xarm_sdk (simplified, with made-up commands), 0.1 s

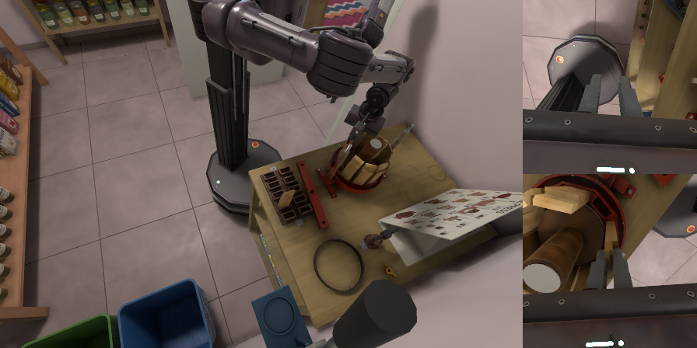R 454 27 949, 0 1 -100, -100 -10 0, 8. L 280 214 895, 0 0 -100, 86 -50 0, 22. Base. Camera 481 -614 1618, -25 42 -87, 79 61 6
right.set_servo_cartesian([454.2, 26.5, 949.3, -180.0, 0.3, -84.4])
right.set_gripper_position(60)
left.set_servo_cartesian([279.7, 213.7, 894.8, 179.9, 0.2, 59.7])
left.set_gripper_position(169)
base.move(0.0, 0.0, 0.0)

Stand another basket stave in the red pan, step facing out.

right.set_servo_cartesian([454.4, 26.5, 944.6, -179.9, 0.1, -84.4])
right.set_gripper_position(0)
left.set_servo_cartesian([279.5, 213.8, 894.7, 179.9, 0.2, 59.7])
